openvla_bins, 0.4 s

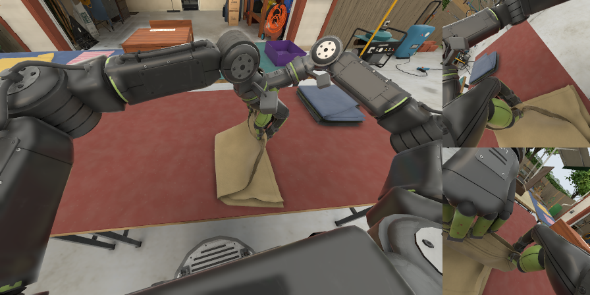R 111 -130 498, -25 60 76, -96 -22 -14, 0, tips 20 41 124, 22 55 127, 8 51 125, -13 47 122, -28 49 109. L 120 -32 412, -5 65 76, -96 17 -21, 2, tips 13 -35 124, 21 -51 126, 4 -52 126, -13 -48 122, -28 -49 109. Base. Head -14 50. Camera 1244, 0 -64 -77

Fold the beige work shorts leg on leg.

143 139 143 128 123 131 0 128 128 128 128 128 128 128 128 128 128 128 128 128 128 128 143 139 143 127 126 130 0 128 128 128 128 128 128 128 128 128 128 128 128 128 128 128 128 128 128 128 128
